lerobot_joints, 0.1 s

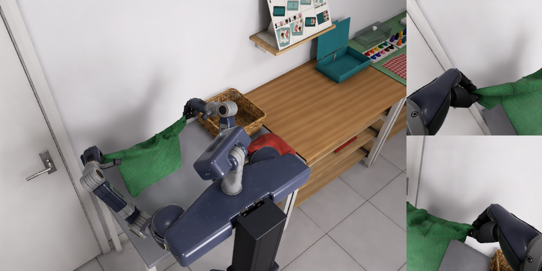R joints -4 48 23 105 21 -95 -11, 583 -194 1162, 39 35 -85, 89 9 45, 0, tips 15 39 126, 17 54 126, 4 48 126, -13 47 121, -28 49 109. L joints 8 48 17 101 30 -95 -12, 585 237 1164, 40 -35 -85, -88 10 -46, 0, tips 14 -40 125, 19 -52 126, 4 -51 126, -12 -46 122, -28 -49 109. Torso joints 618. Base. Camera -496 506 2389, 55 -41 -73, -60 -80 0
{"right_j1.pos": -3.8, "right_j2.pos": 48.0, "right_j3.pos": 22.6, "right_j4.pos": 104.9, "right_j5.pos": 21.4, "right_j6.pos": -95.1, "right_j7.pos": -11.3, "right_grip.pos": 0, "right_thumb_x.pos": 15.2, "right_thumb_y.pos": 38.8, "right_thumb_z.pos": 125.6, "right_index_x.pos": 16.6, "right_index_y.pos": 53.6, "right_index_z.pos": 126.2, "right_middle_x.pos": 4.3, "right_middle_y.pos": 48.3, "right_middle_z.pos": 125.8, "right_ring_x.pos": -12.6, "right_ring_y.pos": 46.9, "right_ring_z.pos": 121.2, "right_little_x.pos": -27.5, "right_little_y.pos": 48.8, "right_little_z.pos": 109.2, "left_j1.pos": 7.8, "left_j2.pos": 48.5, "left_j3.pos": 17.3, "left_j4.pos": 101.4, "left_j5.pos": 30.3, "left_j6.pos": -95.0, "left_j7.pos": -12.1, "left_grip.pos": 0, "left_thumb_x.pos": 14.0, "left_thumb_y.pos": -39.9, "left_thumb_z.pos": 125.1, "left_index_x.pos": 19.3, "left_index_y.pos": -52.4, "left_index_z.pos": 126.1, "left_middle_x.pos": 4.4, "left_middle_y.pos": -51.1, "left_middle_z.pos": 125.5, "left_ring_x.pos": -12.1, "left_ring_y.pos": -46.5, "left_ring_z.pos": 121.6, "left_little_x.pos": -27.9, "left_little_y.pos": -49.2, "left_little_z.pos": 109.4, "t1.pos": 618.1, "forward.pos": 0.0, "left.pos": 0.0, "turn_left.pos": 0.0}

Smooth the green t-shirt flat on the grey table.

{"right_j1.pos": -3.6, "right_j2.pos": 51.0, "right_j3.pos": 22.3, "right_j4.pos": 97.6, "right_j5.pos": 22.1, "right_j6.pos": -87.3, "right_j7.pos": -13.9, "right_grip.pos": 0, "right_thumb_x.pos": 17.7, "right_thumb_y.pos": 65.7, "right_thumb_z.pos": 114.1, "right_index_x.pos": 19.6, "right_index_y.pos": 37.0, "right_index_z.pos": 119.8, "right_middle_x.pos": 4.6, "right_middle_y.pos": 41.9, "right_middle_z.pos": 122.2, "right_ring_x.pos": -12.6, "right_ring_y.pos": 47.2, "right_ring_z.pos": 121.6, "right_little_x.pos": -27.7, "right_little_y.pos": 49.0, "right_little_z.pos": 109.2, "left_j1.pos": 7.1, "left_j2.pos": 51.5, "left_j3.pos": 17.0, "left_j4.pos": 94.4, "left_j5.pos": 30.3, "left_j6.pos": -87.6, "left_j7.pos": -14.9, "left_grip.pos": 0, "left_thumb_x.pos": 17.5, "left_thumb_y.pos": -64.8, "left_thumb_z.pos": 114.8, "left_index_x.pos": 19.4, "left_index_y.pos": -36.9, "left_index_z.pos": 120.1, "left_middle_x.pos": 4.8, "left_middle_y.pos": -45.4, "left_middle_z.pos": 122.6, "left_ring_x.pos": -12.1, "left_ring_y.pos": -47.2, "left_ring_z.pos": 121.6, "left_little_x.pos": -27.7, "left_little_y.pos": -49.5, "left_little_z.pos": 109.4, "t1.pos": 619.2, "forward.pos": -0.1, "left.pos": -0.2, "turn_left.pos": 0.0}
